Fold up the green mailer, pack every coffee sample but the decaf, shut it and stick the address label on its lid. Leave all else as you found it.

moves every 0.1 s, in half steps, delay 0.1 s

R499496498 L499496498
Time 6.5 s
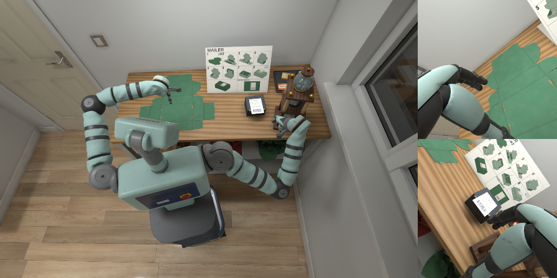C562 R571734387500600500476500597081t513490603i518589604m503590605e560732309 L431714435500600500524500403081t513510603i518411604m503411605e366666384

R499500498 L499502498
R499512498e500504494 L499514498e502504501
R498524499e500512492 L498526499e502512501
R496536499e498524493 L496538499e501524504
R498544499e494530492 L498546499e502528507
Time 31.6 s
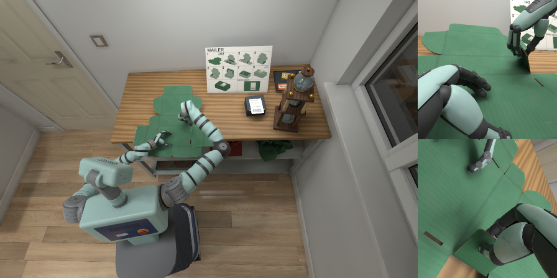C562 R446774431530594518407525527000t509537601i514547604m503548604e499743365 L417784406579560513508511401060t509500604i518426605m505429605e320786351

R495520474502532517500t508517492i503484493 Lt485492497m495500500
R496522478502530521500 Lt485492498m495500500
R495524482502526523500 Lt485492498m495500500
R496524484503524526500 Lt486492498m496500500
R497526487504518524500 Lt486491498m496499500
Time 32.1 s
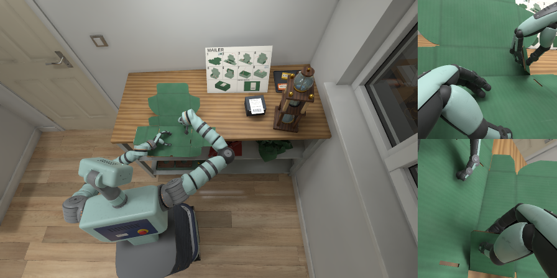C562 R444778425519597514416508553000t510538601i514548605m503548604e505749357 L417785406579561512508510401060t512499604i518426605m503428605e319786351

R498530491500510515500 Lt486490498m497498500
R499532498t506515493i502482492
R499534502498500501500 Lt487490499m497499501
R501536502 Lm497499501
R501538502t500518491i498485492 Lt488490499
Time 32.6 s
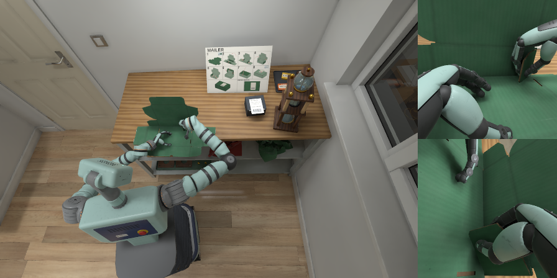C562 R443782423509598516421497561000t516537602i519548605m504544603e507755352 L417785405579561512507510401059t512497604i518426605m502426605e319786351

R501540504497500495500 Lm498499501
R498536506503500482500
R496528505508502471500 Lt489491499
R497526503510502470500 Lm498499500
R498524506511502468500
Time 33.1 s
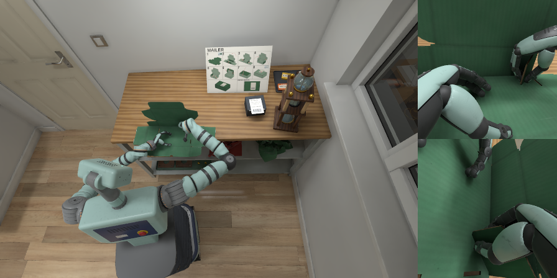C562 R442785422520596521421503561000t516535603i517545603m504543602e506754354 L417785405578561513508511401058t513496604i518426605m503425606e319786351

R499524504509502467500
R501524504507502473500i500489496 Lt489491499
R503522505504500485500
R505522505
hold
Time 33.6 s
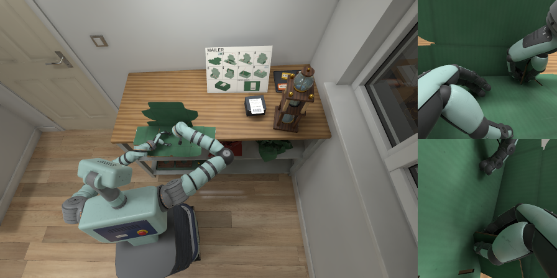C562 R442785422542586530424515564000t516533603i518544602m504542602e504751358 L417785405579561513507511401058t513497604i518426605m503426605e319786351

hold
L505508504501506502500m498498501
R505524504 L502494499501512502500
L500482500501508502500
L491474504503506505500t493496500m501501500e483474516
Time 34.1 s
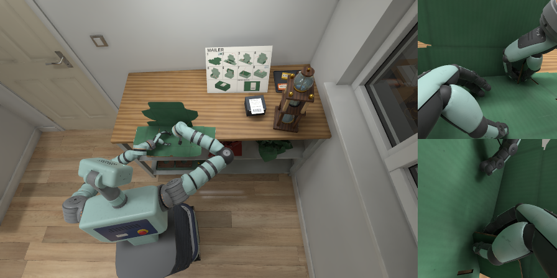C562 R441785423542586530424515563000t516532604i519542602m504541601e503751359 L417784405579561509502511401053t507490604i518426605m502424606e318785352

L459470514505510512500t502503501e452452522
L425470525509518521500t508507501m502501499
L402470533512524526500t509507500
L394472538511526528500
L401478537511524528500t503503500
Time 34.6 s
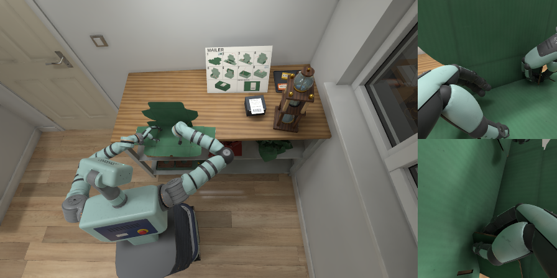C562 R441785423542586530424515563000t516532604i519542602m504541601e504751358 L398776410568573503485518403056t511494605i518426605m503425605e303770357

L408486539511524528500
L412502551512528532500
L415516560513530535500
L437516555513526528500
L465512546509518521500
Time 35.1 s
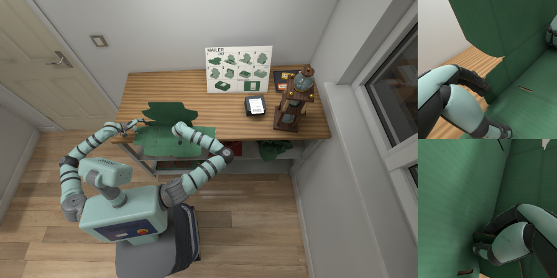C562 R441785423542586530424515563000t516532604i519542602m504541601e504751358 L373776423545589498456520412059t512496605i518426605m504425605e288753356

L491508541
L513504537501502504500
L537500523
L553500502
L541502465
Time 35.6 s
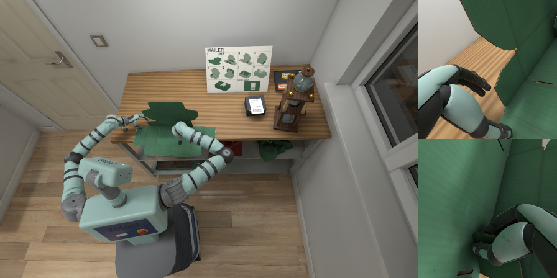C562 R441785423542586530424515563000t516532604i519542602m504541601e504751358 L374777431538592498449519416059t512496605i518426605m504425605e295751360

L520500435
L517502430501500502500
L529502438501500502500
L548502453505500504500
L563502465507498506500
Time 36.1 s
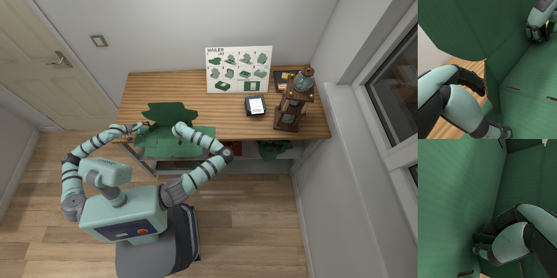C562 R442785423542585530424516563000t516531604i519541602m504541601e504751358 L382778416537593501450520416059t512496605i515426605m504425605e291751358

L573504483508498508500i502499500
L577504500509500511500i503497500
L575504521510500509500i504496500
L565502534506502508500i504495500
L538500527503502505500i502499500
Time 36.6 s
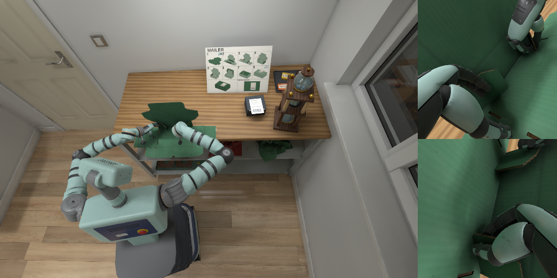C562 R442785423543585530424516563000t516531604i519541601m504541601e504751358 L399778416530595510451524416058t512496605i517426605m503427605e304751364

L508500508i500500501
L468500481497500497500i499501500m500496500
L436500460493502494500
L431498456494502492500m500497501
L442496461498500493500t500503500i500496500m500496500
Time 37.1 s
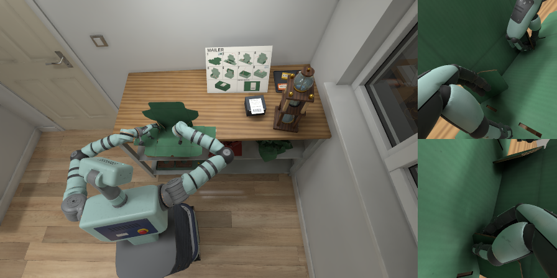C562 R442785423542586530424515563000t516531604i519541602m504541601e504751359 L393778412531595508450524417059t512496605i518426605m504425605e302752363

L469494454508498494500t500506500i500494500m500495500
L493490442519496491500
L511486422532492488500i500497500
L522486411540490484500
L529496423537492485500
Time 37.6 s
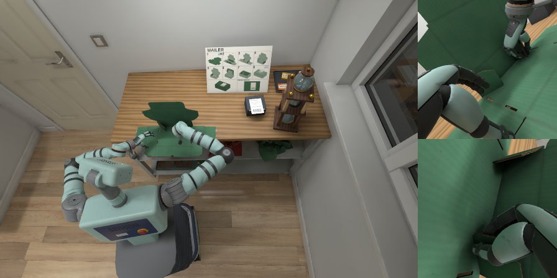C562 R442785423542585530424515563000t516531604i519541602m504541601e504751358 L389775396539588527457544421070t512502605i518420605m504419605e290760355

L533514441530492488500
L546540444530492488500
L557560443532492488500e556606447
L551560456523494492500e544576454
L535550476514498495500e527544468
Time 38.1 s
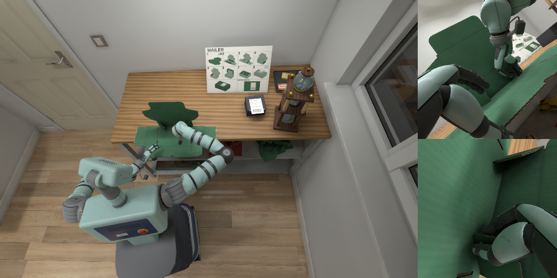C562 R442785423542585530424515563000t516531604i519541602m504541601e504751359 L401784380546570555470570435071t512502605i518420605m504419605e301787344

L517528492507500498500e511518484
L505510497e501504496
L501500502500500500500
hold
hold
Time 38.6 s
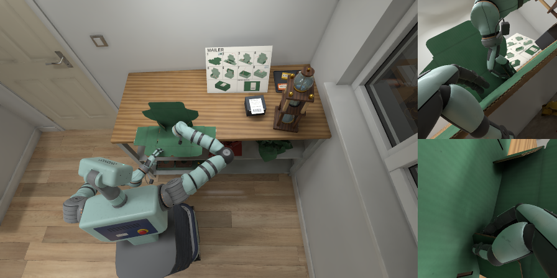C562 R442785423542585530424515563000t516531604i519541602m504541601e503751359 L404789378546567558471573439071t512502605i518420605m504419605e304793339

L500500500
L503500513
L508498538500498500500
L511494544
L507490529500498500500
L505480514496500501500e505482520
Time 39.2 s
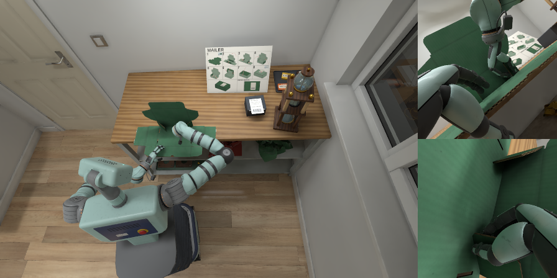C562 R442785423542585530424515563000t516531604i519541602m504541601e503751359 L406789384546567559472573438071t512502605i518420605m504419605e306792342

L504464507491506504500
L506456508485510508500t500496500i500505500m500505500
L505452512480514511500t501500500
L505454514478516513500t500499500m500505500
L503460519477516515500t500497501i500501500m500501500
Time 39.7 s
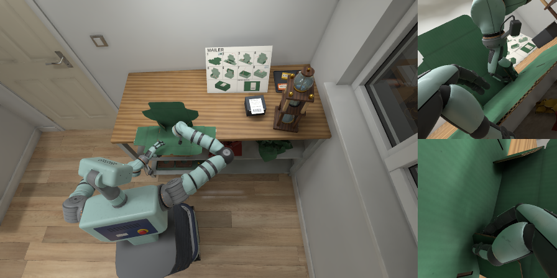C562 R442785423542585530424515563000t516531604i519541602m504541601e503751359 L407780386546575548464565433069t513504604i518423605m504423605e307783350

L505466526477516515500t499488501i500503500m500501500
L506470531477516516500t499478501i500510500m500504499
L507476535477516516500t500468499i500516499m500508499e498410539
L509482542479518517500t500470498i500515499m500508499
L510490548479516517500t499500500i500495500m500500501
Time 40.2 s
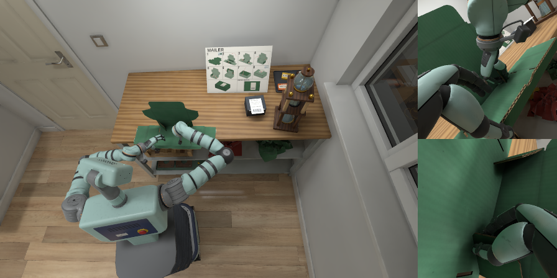C562 R442785423542585530424515563000t516531604i519541602m504541601e503751359 L408773392540589524446544428051t514494605i517433605m504428605e306762362

L509496556481514516500t498508500
L508506560487512511500t498511500m500496501
L506518562493508504500t495506499i500495500
L501520548
L499512527500500500500t493500499
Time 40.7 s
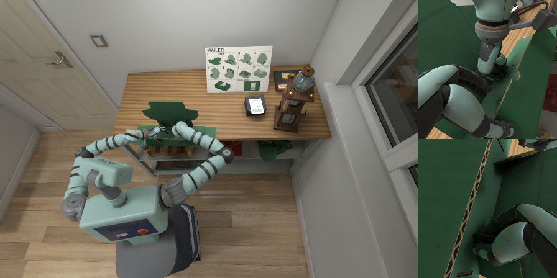C562 R442785423542585530424515563000t516531604i519542602m504541601e503751359 L410773405531595505433526431057t517497605i518428605m504428605e310749366

L498500493502498499500t492499499
L496488455507496498500
L491488433512490495500t493498500
L488496428520484487500t495498500
L490498445521484483500t497497500
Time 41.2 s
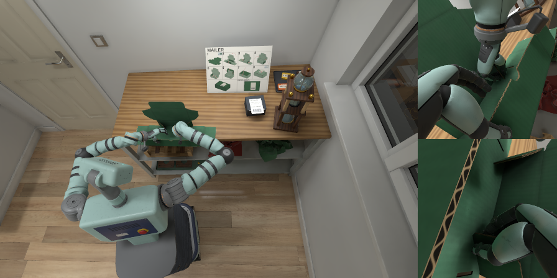C562 R442785423542586530424515563000t516531604i519542602m504541601e503751359 L409772400533594511436531429057t511497604i518427605m504428605e308751365

L496498476t501498501
Lt503499501
Lt504499501
L502500501t503499500
hold
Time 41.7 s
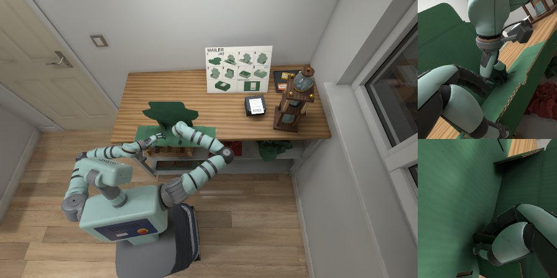C562 R442785423542585530424515563000t516531604i519542602m504541601e504751359 L408772393539589522444542428055t511495605i518427605m504428605e305758363

hold
L504502501
hold
hold
L468512504494504507500
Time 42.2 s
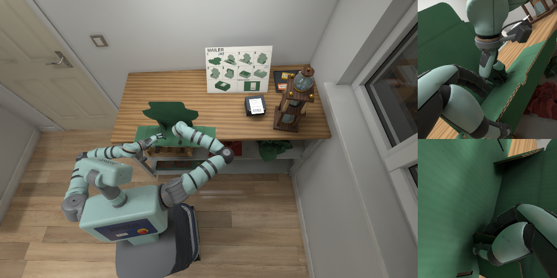C562 R442785423542585530424515563000t516531604i519542602m504541601e504751359 L408772393539589522444542428054t512494604i518427605m504428605e306758363

L434522507490510514500
L421522509489512516500
L427518511490510514500
L445508512494506509500
L466498518
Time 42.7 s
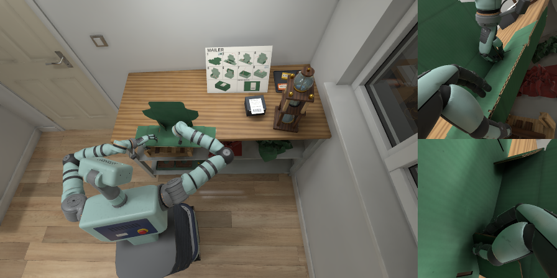C562 R442785423542585530424515563000t516531604i519542602m504541601e504751358 L391777395530595512435530431054t513494604i518427605m504428605e292753358

L487488532
L502480546
L520476549499500502500
L537478545497500503500
L555488534494500507500
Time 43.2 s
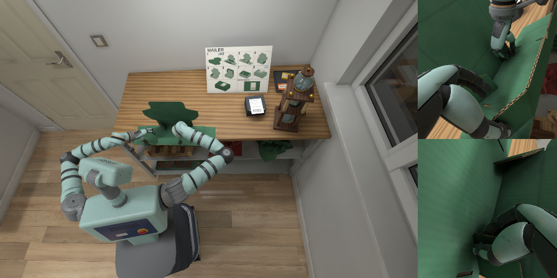C562 R442785423542585530424515563000t516531604i519542602m504541601e504751358 L390773405529595511434528431056t513496604i518427605m504428605e292748359

L565498522494502509500
L566512508491502510500t500497500
L565522491489502511500
L557528474491500510500
L547530465494500509500t502497501
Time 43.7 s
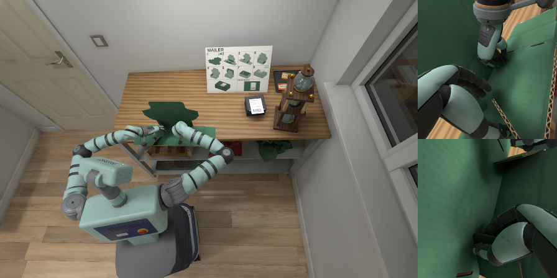C562 R442785423542585530424515563000t516531604i519542602m504541601e504751359 L407776407520598502430515430055t511495604i518427605m504428605e310743367

L526520474
L506502493
L478482519503500497500t502500500
L455466537506500493500
L439458533506498491500
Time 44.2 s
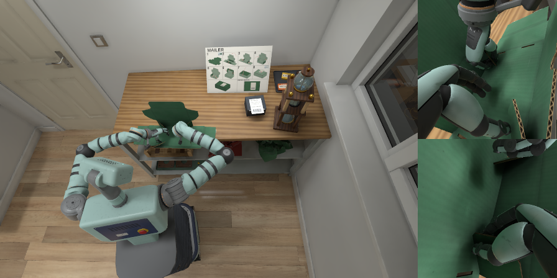C562 R442785423542586530424515563000t516531604i519542602m504541601e503751359 L408777405519598501430514430052t513492605i518427605m504428605e314743368

L433454517506498491500t500502500
L438438500505498495500
L448428486505498497500t499504500i500497500m500497500
L458468466519486493500t499509500i500492500m500491500
L466518449532472488500t500514499i500487500m500486500
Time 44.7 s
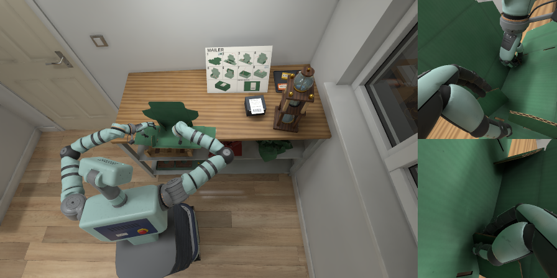C562 R442785423542585530424515563000t516531604i519542602m504541601e504751358 L392762406525596509434524429056t513495605i518426605m504426605e298738363

L470540442538468483500t500513499i500491500m500488500
L470542442540468482500t500508499i500493499
L472542443540466482500
L475546448538468483500
L481560457535470485500
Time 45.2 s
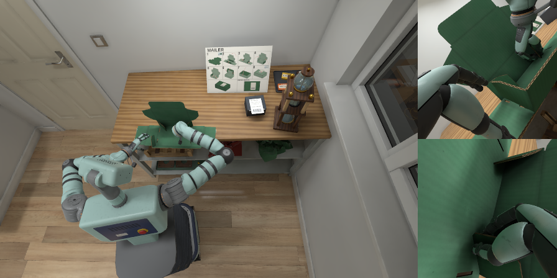C562 R442785423542585530424515563000t516531604i519542602m504541601e504751358 L383772392530580551463559429081t513509604i518413605m504413606e288760354

L484578467530474488500e510610434
L487598472528476489500e508592432
L489612478525478490500e513580431
L494612490519484493500e513558445
L499598502511492497500e515538467
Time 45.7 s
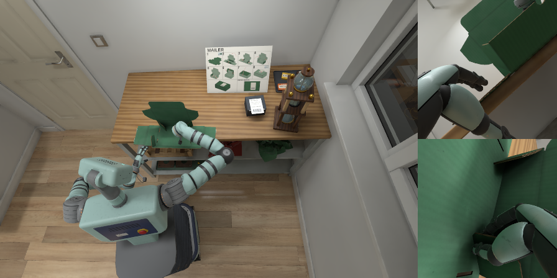C562 R442785423542585530424515563000t516531604i519542602m504541601e504751359 L378796384524560577487580442081t513509604i518412605m504413606e290788335

L501556504506496500500e511518484
hold
hold
hold
hold
hold
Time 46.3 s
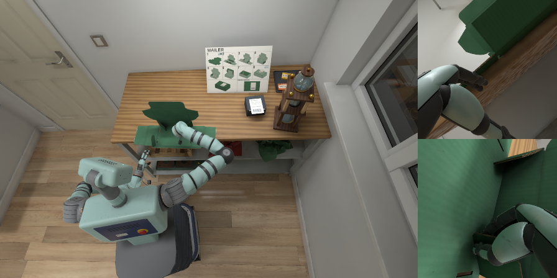C562 R442785423542585530424515563000t516531604i519542602m504541601e503751359 L378807385522556580489583445081t513509604i518412605m504413606e292793331

L501498502
hold
L499498502
hold
hold
hold
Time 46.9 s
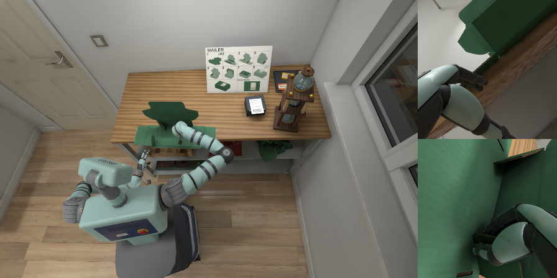C562 R442785423542585530424515563000t516531604i519542602m504541601e503751359 L378806385522556580489583445081t513509604i518412605m504413606e292793331

R503522497496500493500
R502522499495500486500
R502522499496498484500
R503522497496498484500
R503520497496498484500
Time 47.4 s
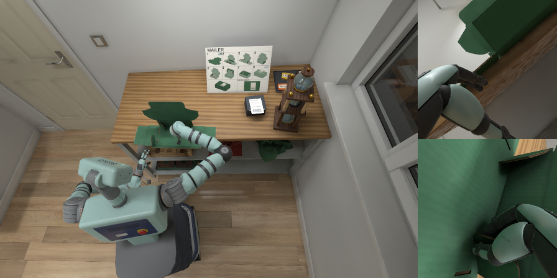C562 R441785423550582529426522563000t516531604i518541601m504541601e501750361 L378806385522556580489583445081t513509604i518412605m504413606e292793331

R503520497498498485500
hold
R505518497497500495500
hold
hold
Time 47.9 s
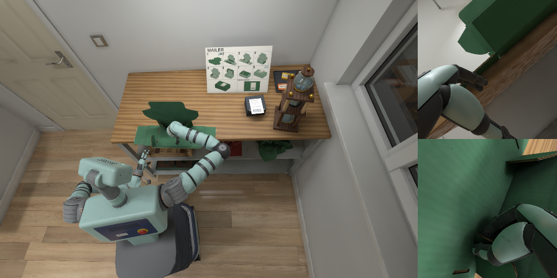C562 R441785423556577529428529563000t516530604i518541601m504541601e499748364 L378806385522556580489583445081t513509604i518412605m504413606e292793331

R505514497496500499500 L502498501
R504512499
R502508499496500499500
R502504501494500498500
R500500500
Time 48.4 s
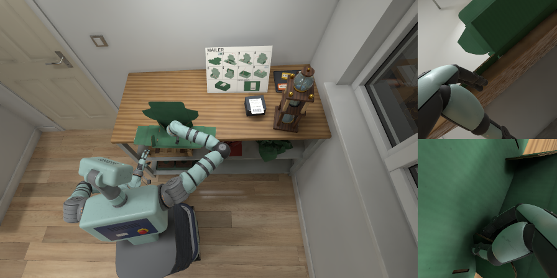C562 R441785423556578527428530563000t516530604i519541602m504541601e499748364 L378806385522556580489582445081t513509604i518412605m504413606e292793331

R498498499498498499500
R498498499498498499500
hold
hold
Rt499523489i498490495
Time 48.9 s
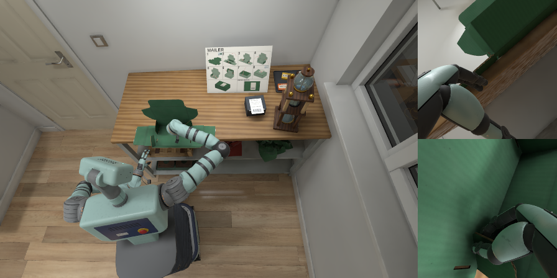C562 R441784424556579526428531561000t517532604i519542603m504541601e498747365 L378806385522556580489582445081t513509604i518412605m504413606e292793331

hold
hold
hold
hold
R499508498
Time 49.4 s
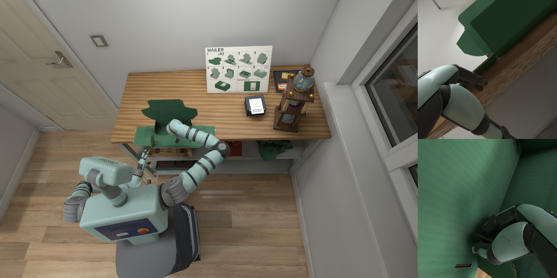C562 R441784424556579526428531562000t518531604i521542602m504541601e498747365 L378806385522556580489582445081t513509604i518412605m504413606e292793331

R499512498
R499514498
R501518498
R501518498t499526488i496493497
Ri496495498
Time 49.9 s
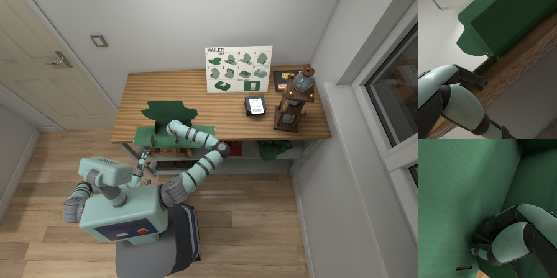C562 R441785424556578527428531562000t517529604i520539601m504541601e498748365 L378806385522556580489583445081t513509604i518412605m504413606e292793331

hold
hold
hold
Ri500494498
hold
L502498509
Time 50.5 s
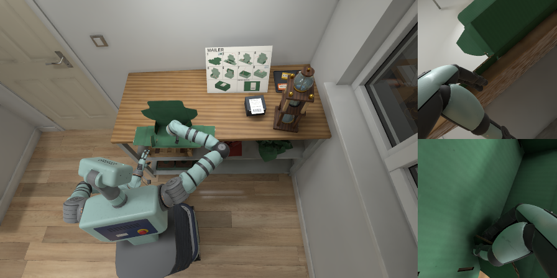C562 R441785423556578526428531562000t515530604i516540601m504541601e498748365 L378806385522556580489583445081t513509604i518412605m504413606e292793331

L502498523500498500500
L503498536500496500500
L502498540500496500500
L502488532499496498500t500496501i500502501
L499466518496496491500t500489503i500506502m500503500e505494514
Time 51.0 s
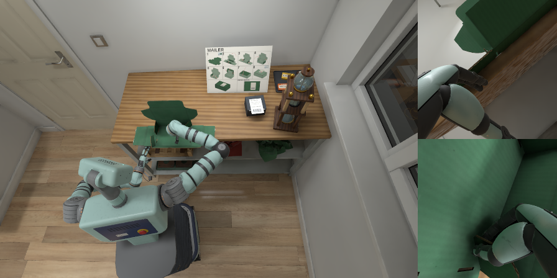C562 R441785423556578526428531562000t515530604i516540601m504541601e498748365 L378806392520556580490583445081t513509604i518412605m504413606e293792333

L500452508495494486500t500496501i500505501m500504500e502496509
L503450505494494484500t500498500i500501500m500500499e507502504
L507454506493494479500t500493501i500502501m499500500
L511460505491494473500t500482501i500507501m500503500
L514464504490492468500t501482501i500508501
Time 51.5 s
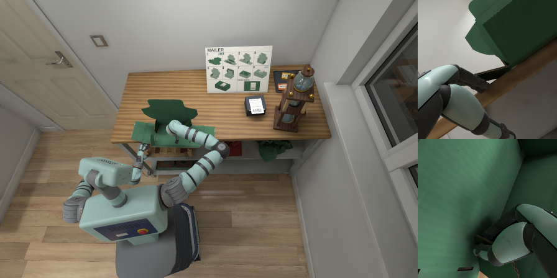C562 R440785423556578527428531562000t514530604i516540602m504541601e498748365 L379796395524557578504580440071t513502605i517419607m504417606e295793335

L515468504489490466500t501478499i500513501m500506500
L515470504489490466500t501482497i500511500m500506500e538522492
L516474502490492468500t501486496i500508498m500507499
L518478501489492470500t499517499i501490497m500503500
L518480501489492470500t499525500i501480496m500497499
